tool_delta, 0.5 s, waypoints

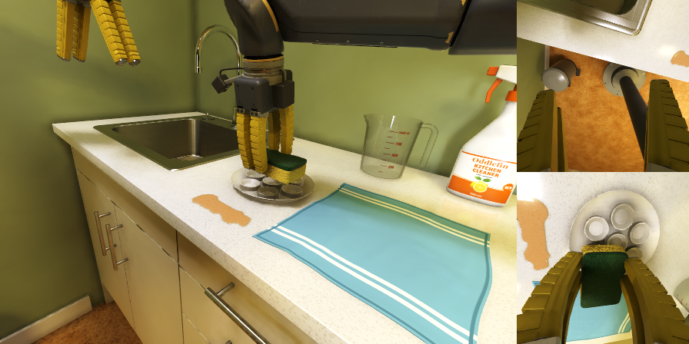R 30 155 450, 13 98 17, 62 -22 75, 53. L -302 10 518, 0 100 0, 93 0 -36, 110. Camera 1141, 3 38 93, 100 -7 0

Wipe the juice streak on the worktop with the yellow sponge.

R498395500502499504498 L500500500
